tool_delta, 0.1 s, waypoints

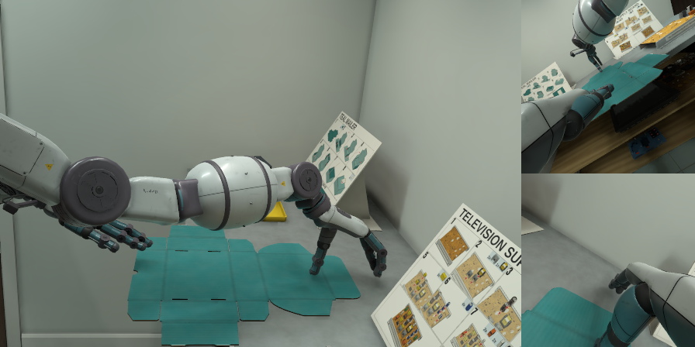R 248 581 1125, 10 99 0, 99 -10 4, 119, tips 21 -14 152, 30 130 154, 5 130 154. L -334 606 1111, 19 98 3, -97 19 -12, 35, tips 79 -125 92, 37 -176 122, 6 -186 130. Base. Camera 1439, 3 31 95, 100 -8 0

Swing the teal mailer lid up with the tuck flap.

R500500501501500500500t500500500i500500500m500500500 L500501501499500500501t493497501i501497497m499496496 B499501500
